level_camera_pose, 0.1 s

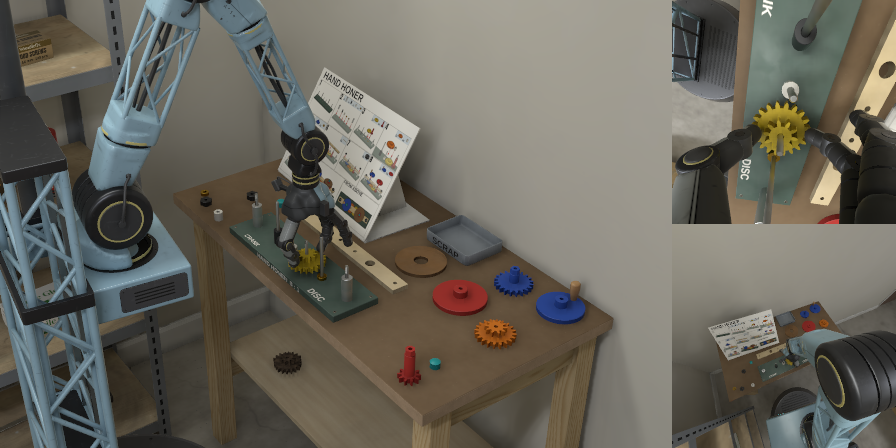R -68 1263 1915, 1 100 1, 72 -1 70, 58, tips 0 -43 175, 30 94 176, 0 39 178, -30 96 176. Base. Camera 1321, 0 53 85, 100 0 0
R483816729501600501572499570058t500500500i500500500m500500500r500500500 B500500500

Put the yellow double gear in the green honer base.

R483816729501600501572499570043t500505500i500514492m500493498r500513493
